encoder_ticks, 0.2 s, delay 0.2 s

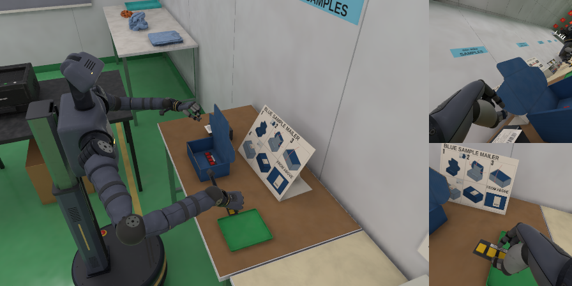R joints 45 75 -55 99 85 -40 28, 549 -354 104, 0 42 -91, 100 -3 -1, 12, tips 16 27 125, 15 65 126, 7 45 63, -10 43 56, -22 42 51. L joints 16 54 -23 95 -28 30 85, 579 236 161, 56 -62 -56, -37 41 -83, 0, tips 15 -37 124, 16 -56 125, 6 -43 74, -10 -40 66, -22 -39 60. Torso joints 682. Base. Camera 202 -1211 1131, 24 76 -61, 95 -31 0
2561,2899,1421,3171,3013,1588,2369,12,16,27,125,15,65,126,7,45,63,-10,43,56,-22,42,51,2229,2663,1785,3132,1726,2393,3010,0,15,-37,124,16,-56,125,6,-43,74,-10,-40,66,-22,-39,60,682,0,0,2048

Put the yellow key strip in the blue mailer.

2611,2794,1417,3262,2819,1488,2595,0,16,42,121,17,49,121,7,45,63,-11,42,56,-22,42,51,2229,2663,1785,3132,1726,2393,3010,0,15,-38,124,16,-56,126,6,-43,75,-11,-40,66,-22,-39,60,682,0,0,2048
